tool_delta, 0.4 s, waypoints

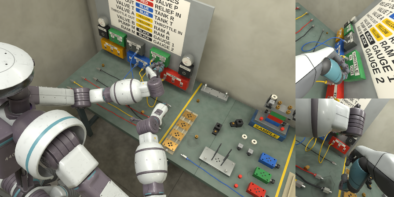R 95 1131 711, 19 94 30, 50 -35 79, 19, tips 24 31 134, 26 85 135, 9 55 92. L 102 1047 1029, 61 23 75, 78 -35 -52, 0, tips 20 -51 151, 35 -62 154, 6 -67 153. Base. Camera 2067, 1 80 59, 100 -2 0

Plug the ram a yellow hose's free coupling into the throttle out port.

R500500501500500500500t500500500i500500500m500500500 L503497507494500478500t503478492i497510496m501509496 B500500500
